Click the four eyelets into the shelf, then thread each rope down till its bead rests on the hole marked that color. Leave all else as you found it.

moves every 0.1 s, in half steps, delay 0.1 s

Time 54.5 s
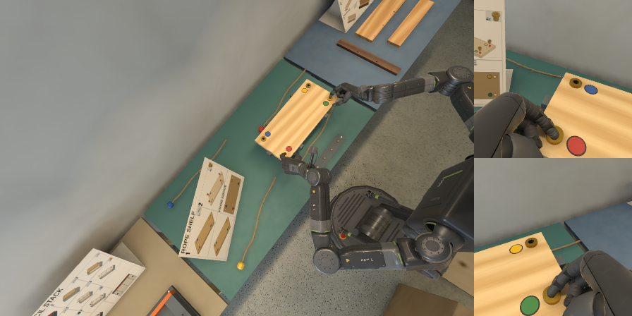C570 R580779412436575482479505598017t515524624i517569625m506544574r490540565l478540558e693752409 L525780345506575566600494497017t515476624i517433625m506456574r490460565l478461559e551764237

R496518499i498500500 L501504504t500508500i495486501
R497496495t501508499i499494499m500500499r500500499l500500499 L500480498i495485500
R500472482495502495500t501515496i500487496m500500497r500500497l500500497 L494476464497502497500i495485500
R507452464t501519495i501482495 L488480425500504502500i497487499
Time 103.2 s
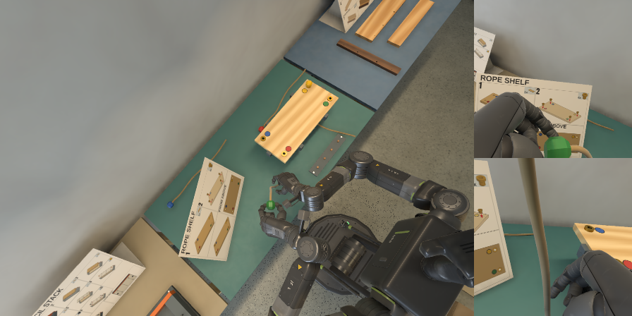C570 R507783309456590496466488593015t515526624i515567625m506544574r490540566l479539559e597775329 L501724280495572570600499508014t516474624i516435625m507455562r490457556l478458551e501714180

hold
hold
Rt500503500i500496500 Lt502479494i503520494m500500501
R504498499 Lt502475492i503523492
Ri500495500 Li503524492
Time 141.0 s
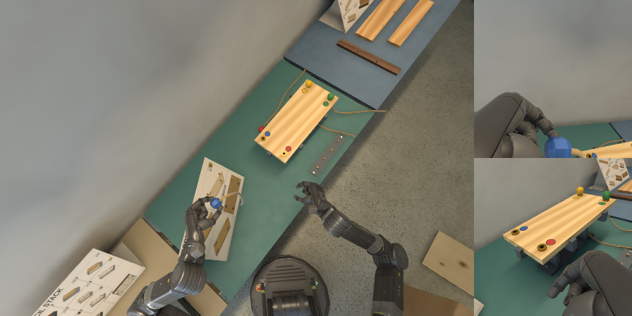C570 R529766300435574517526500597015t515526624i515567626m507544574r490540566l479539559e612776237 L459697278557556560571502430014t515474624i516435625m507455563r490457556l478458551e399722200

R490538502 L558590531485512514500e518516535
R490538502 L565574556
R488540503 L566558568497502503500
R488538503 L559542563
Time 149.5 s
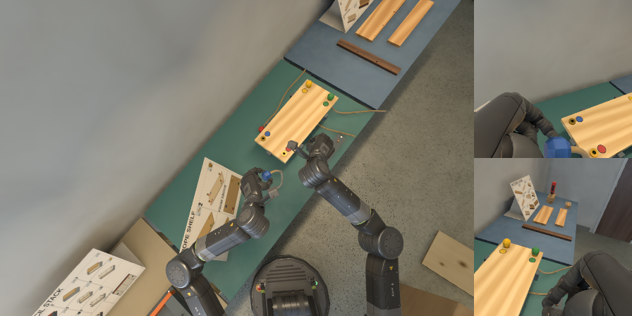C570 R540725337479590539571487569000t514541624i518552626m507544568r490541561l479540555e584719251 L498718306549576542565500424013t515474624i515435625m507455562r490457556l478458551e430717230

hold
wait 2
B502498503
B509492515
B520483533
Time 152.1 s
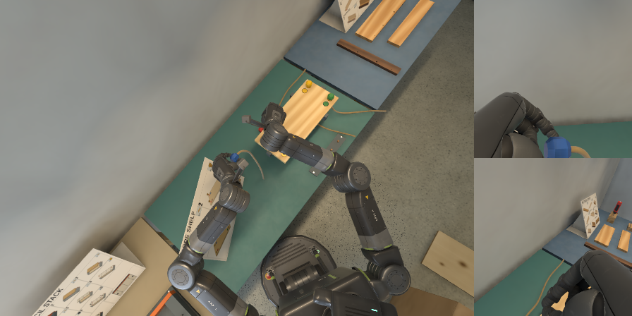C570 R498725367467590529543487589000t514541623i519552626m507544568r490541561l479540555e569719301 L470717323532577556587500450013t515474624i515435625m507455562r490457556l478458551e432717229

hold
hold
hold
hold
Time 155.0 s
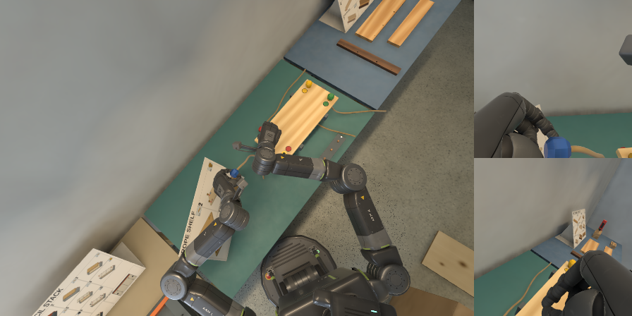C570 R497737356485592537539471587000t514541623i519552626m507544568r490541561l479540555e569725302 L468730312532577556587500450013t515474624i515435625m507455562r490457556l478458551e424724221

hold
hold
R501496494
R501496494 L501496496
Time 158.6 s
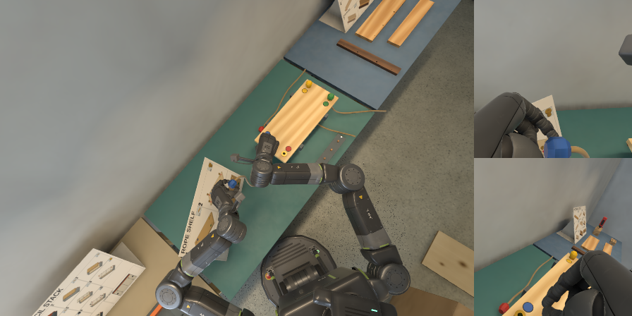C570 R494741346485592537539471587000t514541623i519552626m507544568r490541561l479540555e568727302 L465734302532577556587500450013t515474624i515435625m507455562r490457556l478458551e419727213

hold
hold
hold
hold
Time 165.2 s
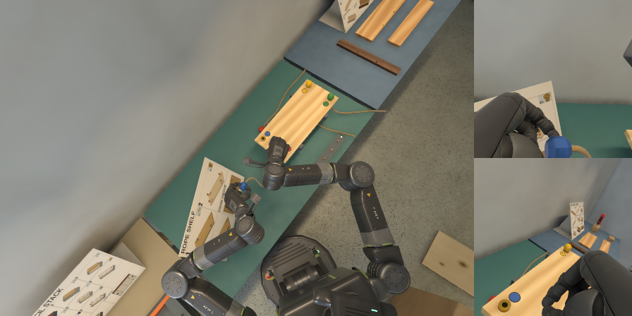C570 R504748345485592537539471587000t514542623i519552626m507544568r490541561l479540555e578732306 L476740301526577559592500460013t517473624i516435626m507455562r490457556l478458551e424727222

R503500514 L507500513500480500500
R504498507 L504498507500486500500
R502498502
L502498500
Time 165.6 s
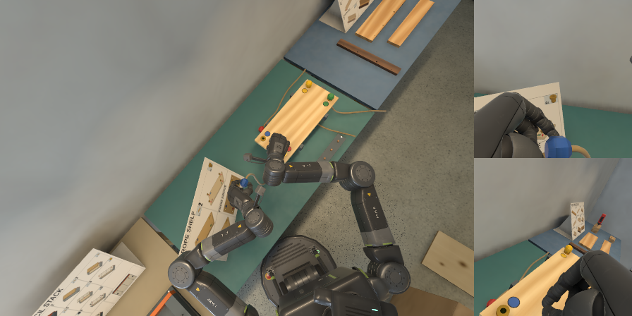C570 R505748349485592537539471587000t514542623i519552626m507544568r490541561l479540555e578732306 L476740305516577562597500474013t517473624i516435626m507455562r490457556l478458551e429725229

hold
hold
L502498498
hold
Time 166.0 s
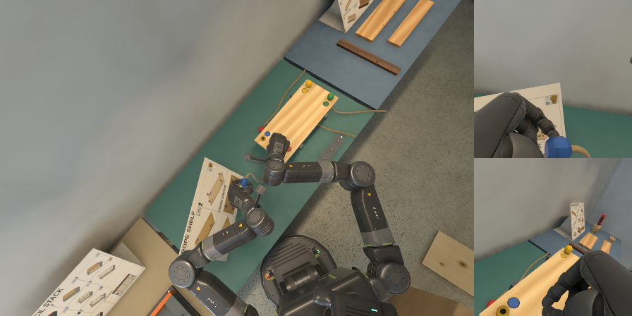C570 R504748349485592537539471587000t514542623i519552626m507544568r490541561l479540555e578732306 L476741305516577562597500474013t517473624i516435626m507455562r490457556l478458551e429725229

hold
R500498498 L499498496
hold
hold
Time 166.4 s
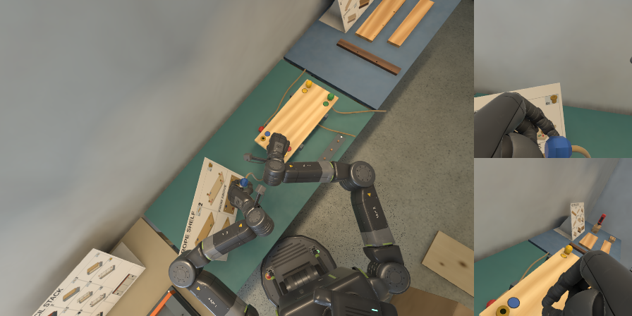C570 R504748349484592537539471587000t514542623i519552626m507544568r490541561l479540555e578732306 L476741305516577562597500474013t517473624i516435626m507455562r490457556l478458551e429725229

hold
hold
hold
hold
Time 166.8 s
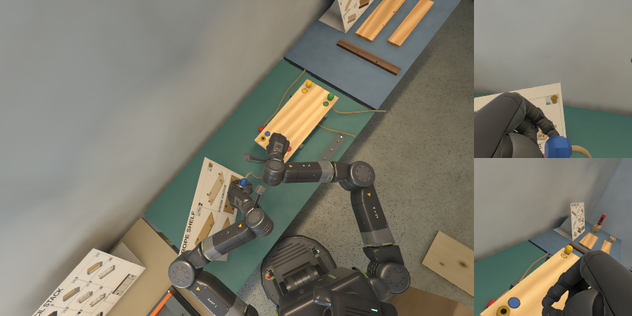C570 R504748349485592537539471587000t514542623i519552626m507544568r490541561l479540555e578732306 L476741305516577562597500474013t517473624i516435626m507455562r490457556l478458551e429726229

hold
R511492512 L511492514
R522486528 L522486528
R531482538 L529482539
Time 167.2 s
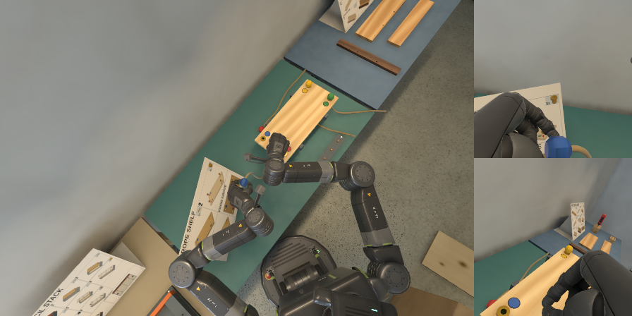C570 R504748349485592537539471587000t514542623i519552626m507544568r490541561l479540555e579732306 L476740305516577562597500474013t517473624i516435626m507455562r490457556l478458551e430725229

R528484537 L528484537
R517488523 L517488523
hold
L499496496t502474491
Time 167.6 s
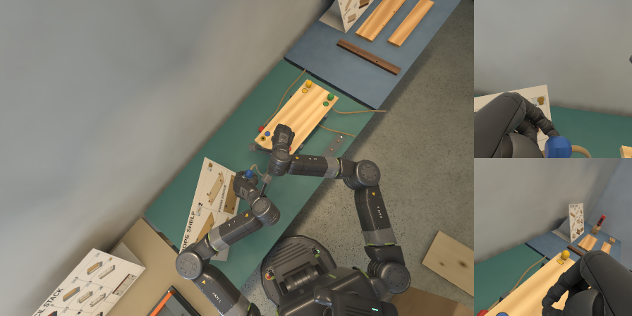C570 R510745357484592537539472587000t514542623i519552626m507544568r490541561l479540555e582731306 L482738313516577561597500474013t517473624i516435626m507455562r490457556l478458551e436723235

hold
hold
hold
hold
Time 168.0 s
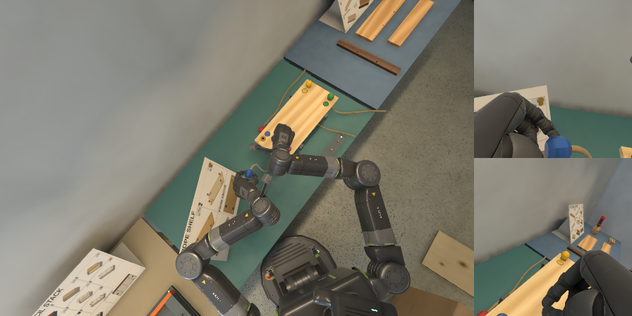C570 R509745357484592537539471587000t514542623i519552626m507544568r490541561l479540555e582731306 L481738312516577562597500474013t517473624i516435626m507455562r490457556l478458551e436723235

R502498498
hold
R504496499 L502496500
R512492510e508490500 L512492510
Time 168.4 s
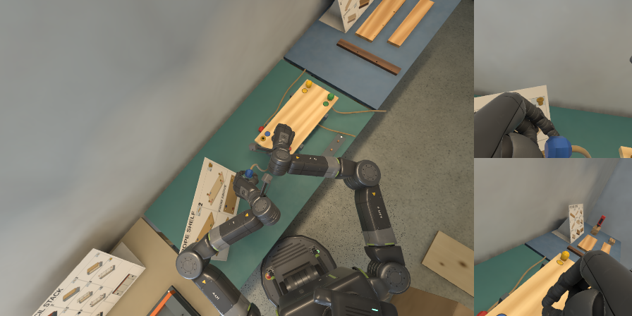C570 R510745357484592537539471587000t514542623i519552626m507544568r490541561l479540555e582731306 L481738313516577562597500474013t517473624i516435626m507455562r490457556l478458551e436723235

R520490516 L520490516
L517492511
R507498503
hold
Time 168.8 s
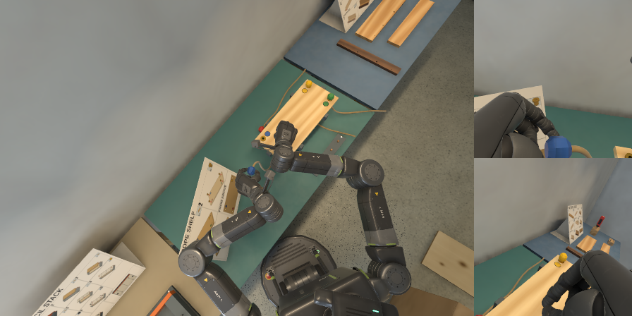C570 R512744359484592537539471587000t514542623i519552626m507544568r490541561l479540555e585730306 L484737315516577562597500474013t517473624i516435626m507455562r490457556l478458551e438722238

hold
R499496496
hold
hold
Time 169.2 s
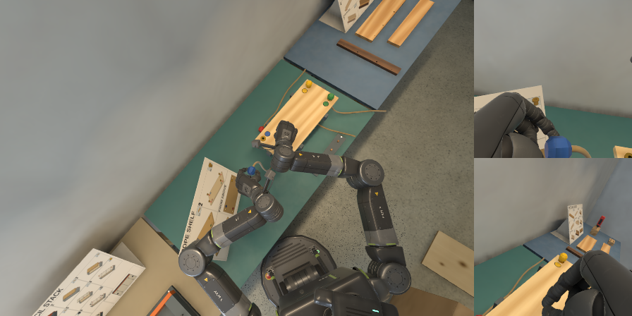C570 R512744359484592537539471587000t514542623i519552626m507544568r490541561l479540555e585730306 L484737315516577562597500474013t517473624i516435626m507455562r490457556l478458551e438722238

hold
hold
hold
R501502516 L499502516
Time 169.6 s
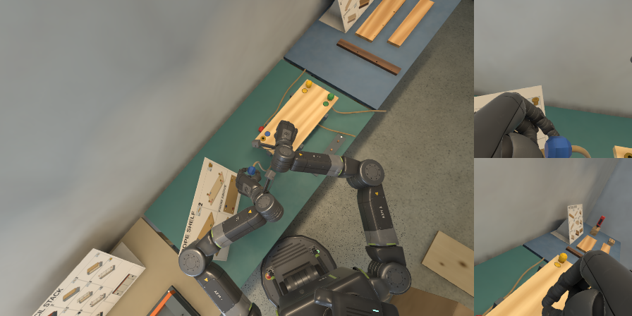C570 R512744359484592537539471587000t514542623i519552626m507544568r490541561l479540555e585730306 L484737315516577562597500474013t517473624i516435626m507455562r490457556l478458551e438722238

R503506532 L501506533
R502508528 L502506528
hold
hold
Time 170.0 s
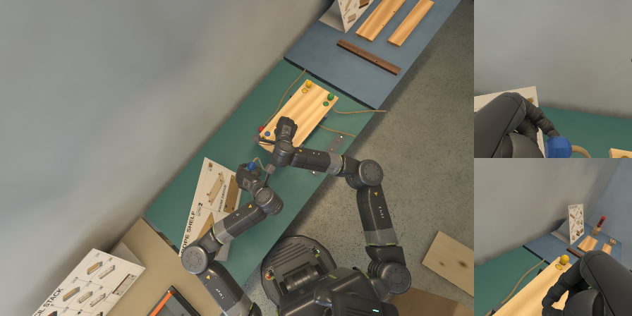C570 R512746364485592537539471587000t514542623i519552626m507544568r490541561l479540555e584731306 L484738320516577562597500474013t517473624i516435626m507455562r490457556l478458551e440723239

hold
hold
Rt501502499
hold
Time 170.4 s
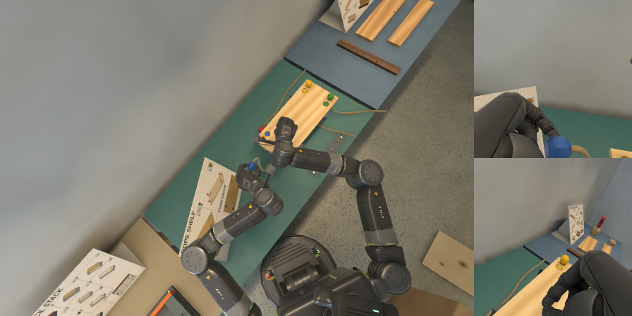C570 R512745364484592537539471587000t514542623i519552626m507544568r490541561l479540555e584731306 L484738320516577562597500474013t517473624i516435626m507455562r490457556l478458551e440723239

hold
R500498498 L500498498
hold
hold
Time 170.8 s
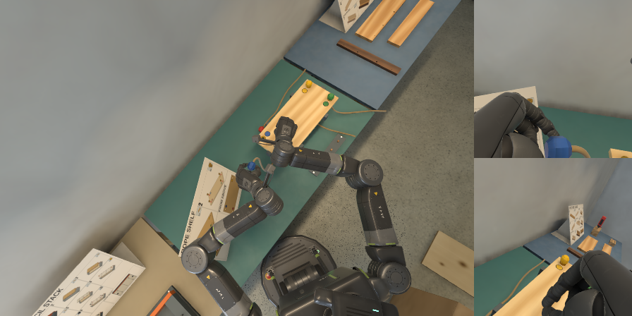C570 R512745364484592537539471587000t514541623i519552626m507544568r490541561l479540555e584731306 L484738320516577562597500474013t517473624i516435626m507455562r490457556l478458551e440723239

R501502506 L501502506
R503506514 L503508514
R504506511 L504506511
L503502503
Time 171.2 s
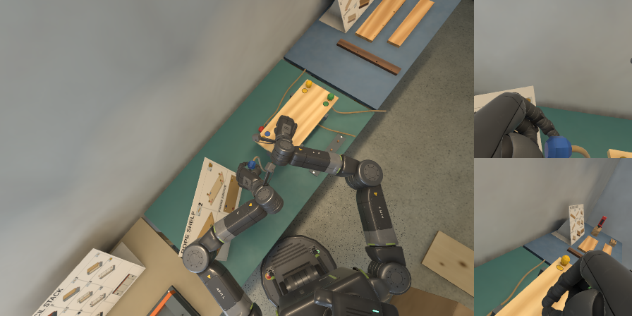C570 R513747366485592537539471587000t514541623i519552626m507544568r490541561l479540555e584731306 L484739322516577562597500474013t517473624i516435626m507455562r490457556l478458551e441724240

Lt501474491i503526490
R499496496t501503499
hold
hold
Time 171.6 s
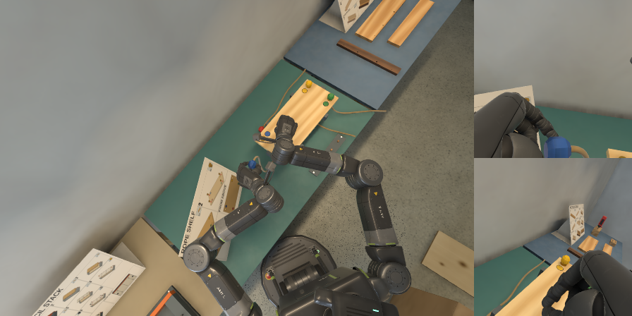C570 R513747366484592537539471587000t514541623i519552626m507544568r490541561l479540555e584732306 L485739322516577562597500474013t516473624i515435625m507455562r490457556l478458551e441724240

R490500473 L490500473
R480502447 L480502447e465498469
R475504430e485502499 L475504430
R475502432 L475504432
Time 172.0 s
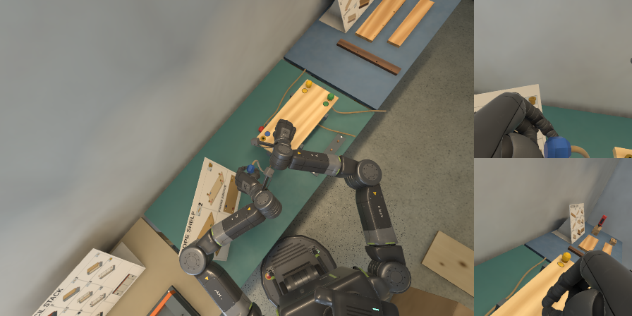C570 R510747360484592537539471587000t514541623i519552626m507544568r490541561l479540555e583732306 L482740316516577562597501474013t516473624i515435625m507455562r490457556l478458551e438724238

R484498456 L485500458
L495500485
hold
hold
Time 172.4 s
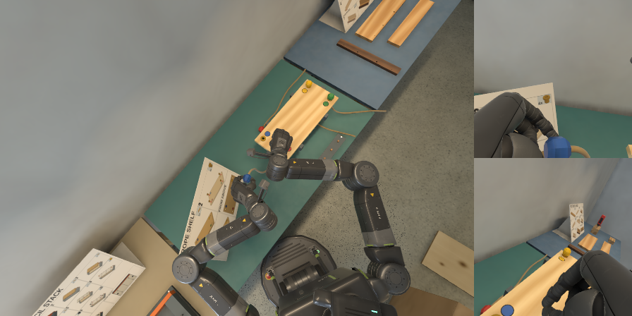C570 R507748353484591537539471587000t514541623i519552626m507544568r490541561l479540555e581732306 L479740309516577562597500474013t516473624i515435625m507455562r490457556l478458551e433724232

hold
hold
hold
R501496494 L501496496
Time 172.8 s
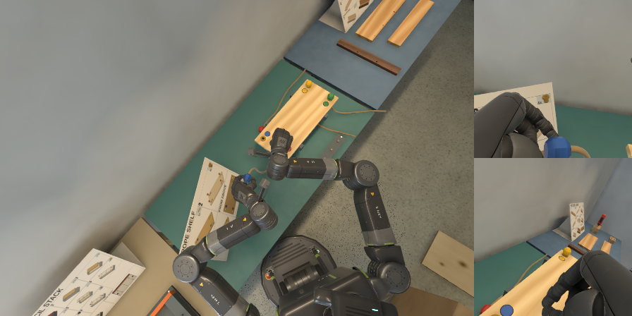C570 R508748353484592537539471587000t514541623i519552626m507544568r490541561l479540555e581732306 L479740309516577562597500474013t516473624i515435625m507455562r490457556l478458551e433724233

hold
hold
hold
R507488494 L509488492t501475492
R512480491 L512480491e506478501
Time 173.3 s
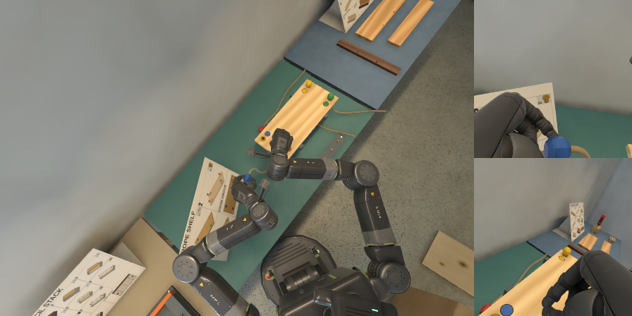C570 R508748353484592537539471587000t514541623i519552626m507544568r490541561l479540555e581732306 L480740309516577562597500474013t516473624i515435625m507455562r490457556l478458551e433724233

R513482493 L512482491
Rt501504499
hold
hold
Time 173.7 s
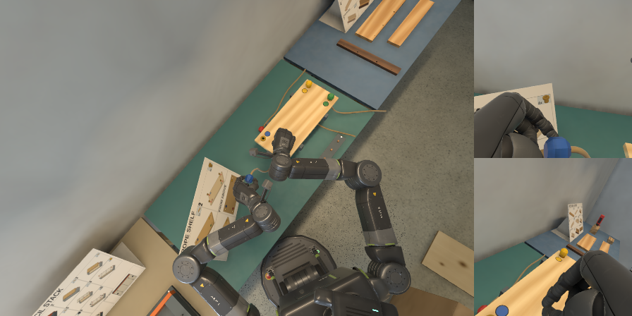C570 R510745352484592537539471587000t514541623i519552626m507544568r490541561l479540555e583731306 L481738308516577562597500474013t515473624i515435625m507455562r490457556l478458551e434721233

hold
hold
hold
L502498500
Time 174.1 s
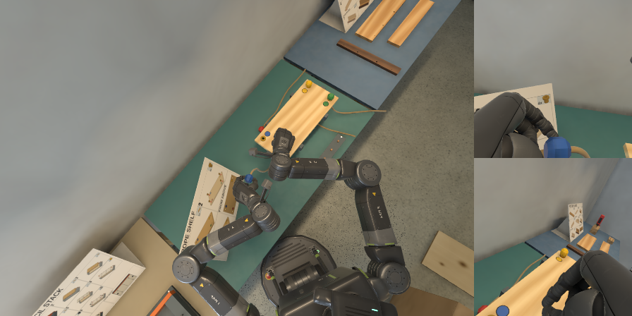C570 R509745352485592537539471587000t514542623i519552626m507544568r490541561l479540555e583731306 L481738308516577562597500474013t515473624i515435625m507455562r490457556l478458551e434721233

hold
R502498500
Rt501503499
hold
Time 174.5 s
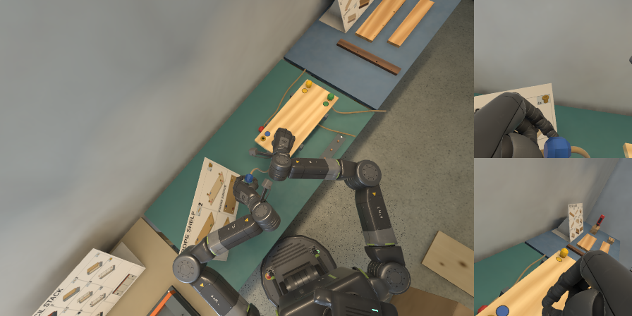C570 R510745352485592537539471587000t514542623i519552626m507544568r490541561l479540555e583731306 L481738308516577562597500474013t515473624i515435625m507455562r490457556l478458551e434721233

hold
hold
R502490502 L502490502
R505484505 L505484505
R505486505 L505486505
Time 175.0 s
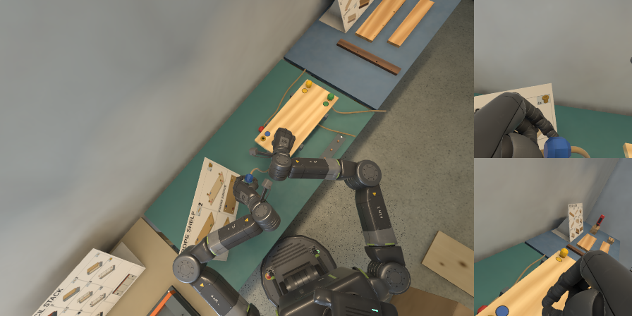C570 R510745352485592537539471587000t514542623i519552626m507544568r490541561l479540555e583731306 L481738309516577562597500474013t515473624i515435625m507455562r490457556l478458551e434721233

hold
Rt500503499
hold
hold
R507508476499496506500t501501500i501499500l500500501 L499490488503506497500
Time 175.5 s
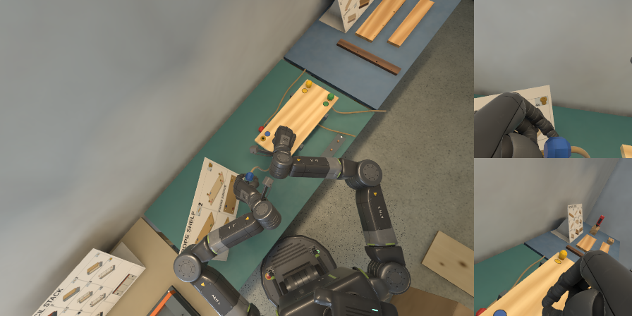C570 R510744353484592537539471587000t514542623i519552626m507544568r490541561l479540555e583730306 L482736310516577562597500474013t515473624i515435625m507455562r490457556l478458551e435720234

R514522452497492515500t501493500i500506501m500500502r500500502l500500502 L496482480505514497500
R523536426492486522500t501484501i499515501m499500505l501498503e560540505 L494474471507522496500
R526544413491484526500t500483500i498517500m499500506l500498503e568546502 L493470467509528496500
R529548406492482528500i498512500r500500502l500499503e571554497 L492470465509530496500
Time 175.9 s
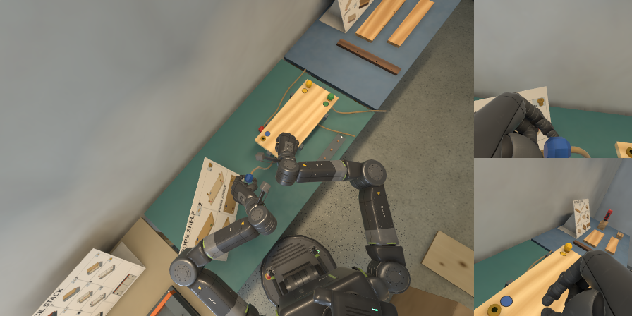C570 R512748345475591534537476590000t514536623i519557626m507544570r490541562l479540556e590735307 L481733307523575562594500466013t515473624i515435625m507455562r490457556l478458551e431721229

R527550406490482529500t500495500i497505499e572556493 L490470465509532496500
R525550409490482529500i499501500r500500502 L491470467509532496500
R525554409490482529500t501501501i499500500r500500502 L491470467509530494500
R517560419490482529500i499500500 L494476473507524494500
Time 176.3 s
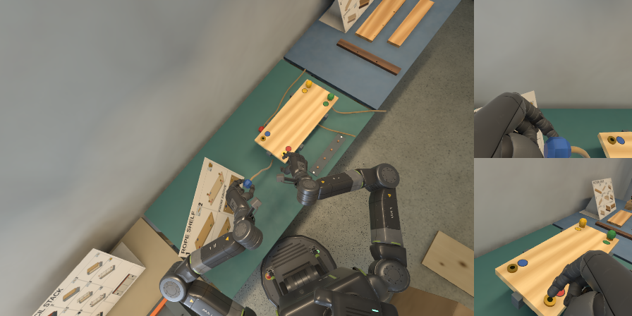C570 R517759324451584523528490596017t514524624i516569626m506544575r490541564l479539559e608749305 L480727299540569560583500444013t515473624i515435625m507455562r490457556l478458551e420725215

R510568432491484526500r500499501 L496482480505516497500
R511582445492486520500t500501500e557558469 L498490490
R513590456495490513500e551550469 L499494496500504500500t501474491
R515578466e537540474
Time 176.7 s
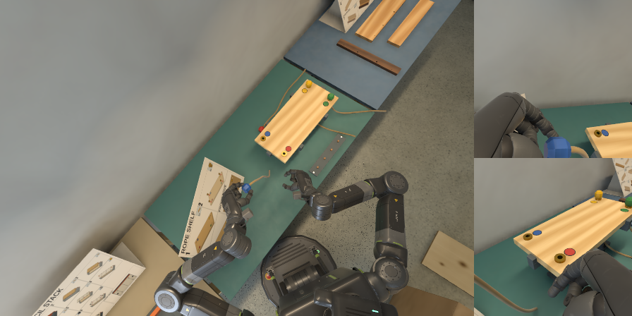C570 R519771312437576514520498598016t515525624i515569626m506544575r490540566l479539559e617759301 L479724296547566558577500436013t515473624i515435625m507455562r490457556l478458551e418727211

R515552476e525524482
R509524486
hold
R502500498500500500500
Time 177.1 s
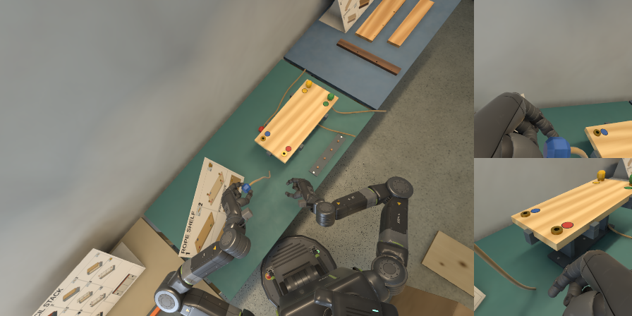C570 R521783307434574512517500598016t515525624i515569626m506544575r490540566l479539559e623764297 L480724296548567557577500436013t514473624i515435625m507455562r490457556l478458551e418727211

hold
hold
Rt500501500
hold
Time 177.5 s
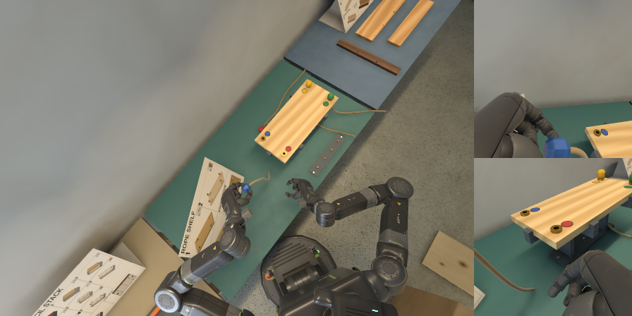C570 R522784307434574512517500598016t515525624i515569626m506544575r490540566l479539559e623764297 L479724296548567557577500436013t514473624i515435625m507455562r490457556l478458551e418727211

R500498500
hold
hold
hold
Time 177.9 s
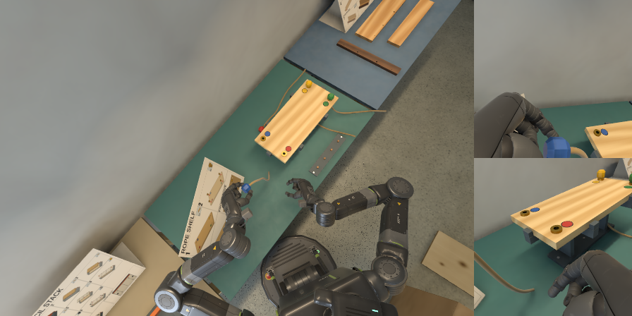C570 R522784307434574512517500598015t515526624i515569626m506544575r490540566l479539559e623764297 L479724296548567557577500436013t514473624i515435625m507455562r490457556l478458551e418727211

hold
Lt503474492
hold
hold
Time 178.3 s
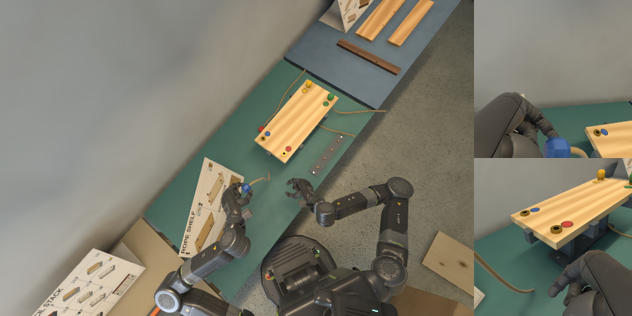C570 R522784307434574512517500598015t515526624i515569626m506544575r490540566l479539559e623764297 L479724296548567557577500436013t514473624i515435625m507455562r490457556l478458551e418727211

hold
hold
R485494505503500493500 Lt504474491
R470488511507500486500
R453484518510502479500
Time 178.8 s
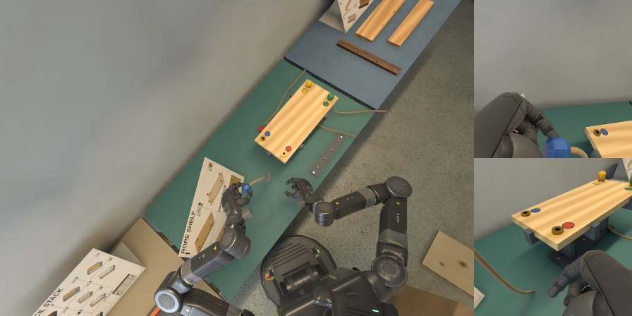C570 R519783308437577513517497598015t515526624i515569626m506544575r490540566l479539559e618764299 L480724296548567557577500436013t515473624i515435625m507455562r490457556l478458551e418727211

R443484522511502475500
R434486526513502475500
R432492527511502477500e406478518
R440502525509502484500e427484512
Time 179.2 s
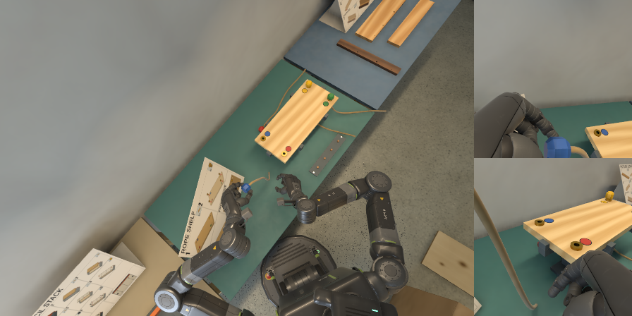C570 R508781313450584520517488598015t515526624i515569626m506544575r490540566l479539559e604762303 L479724296548567557577500436013t515473624i515435625m507455562r490457556l478458551e418727211

R453508520
R472512514502500498500
R483506508
hold
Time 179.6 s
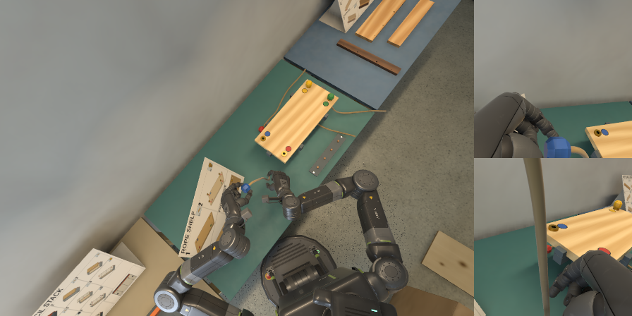C570 R500783317455587522517484597015t515526624i515569626m506544575r490540566l479539559e592760304 L479724296548567557577500436013t515473624i515435625m507455562r490457556l478458551e418727211

hold
R502498500
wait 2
R504498499t500504500i500494500
R504498501
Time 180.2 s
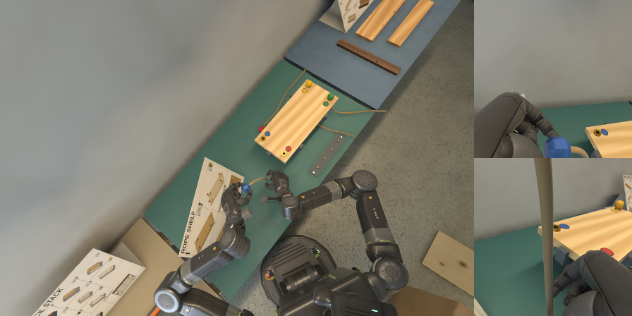C570 R499783318455586522517484597015t515526624i515569626m506544575r490540566l479539559e591761304 L479724296548567557577500436013t515473624i515435625m507455562r490457556l478458551e418727211

Rt500504500i500494500
Rt500504500i500494500
Ri500494500
Rt500504500i501494500
